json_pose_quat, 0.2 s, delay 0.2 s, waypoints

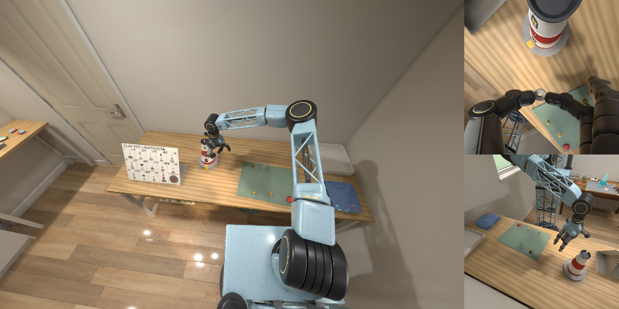R 701 337 234, -1 0 -100, 73 -68 -1, 15, tips 0 -23 159, 30 95 176, 0 15 160, -30 95 176. Camera 16 206 1086, 63 2 -78, 3 -100 0
{"arm": {"position": [0.701, 0.337, 0.234], "rotation": [0.003, -0.918, -0.398, 0.007], "gripper": 0.015, "thumb": [0.000, -0.023, 0.159], "index": [0.030, 0.095, 0.176], "middle": [0.000, 0.015, 0.160], "ring": [-0.030, 0.095, 0.176]}}

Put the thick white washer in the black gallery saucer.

{"arm": {"position": [0.740, 0.373, 0.268], "rotation": [-0.001, -0.905, -0.425, 0.002], "gripper": 0.000, "thumb": [0.000, -0.016, 0.155], "middle": [0.000, 0.006, 0.156]}}
